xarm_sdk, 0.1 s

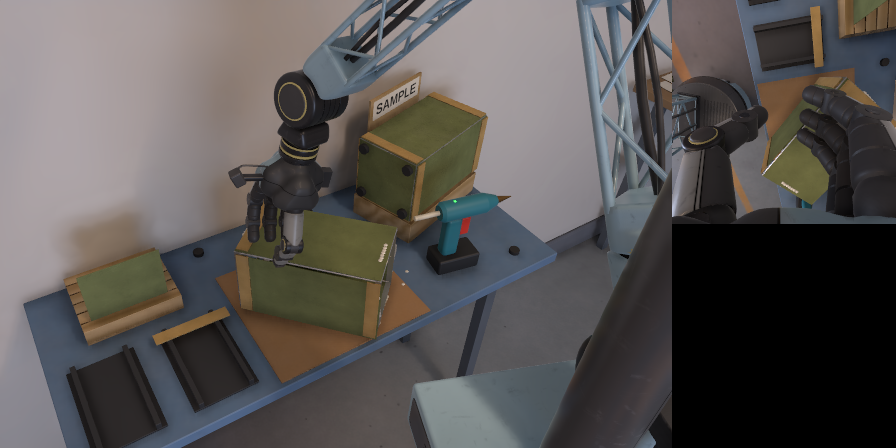R 524 367 281, -3 23 -97, 99 15 0, 39, tips 0 -32 176, 30 30 178, 0 30 178, -30 29 178. Base. Camera -243 426 986, 74 -16 -65, -19 -98 3
arm.set_servo_cartesian([524.1, 367.3, 280.7, 179.7, -13.3, 98.8])
arm.set_gripper_position(215)
arm.move_thumb(0.0, -32.0, 176.1)
arm.move_index(30.3, 29.7, 177.8)
arm.move_middle(0.0, 29.8, 177.9)
arm.move_ring(-30.3, 29.4, 177.9)
base.move(0.0, 0.0, 0.0)

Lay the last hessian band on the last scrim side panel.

arm.set_servo_cartesian([534.1, 414.8, 248.3, 178.0, -7.2, 103.1])
arm.set_gripper_position(216)
arm.move_thumb(0.0, -31.9, 176.2)
arm.move_index(30.3, 30.1, 177.7)
arm.move_middle(0.0, 30.2, 177.8)
arm.move_ring(-30.3, 29.5, 177.9)
base.move(-0.1, 0.0, 0.0)
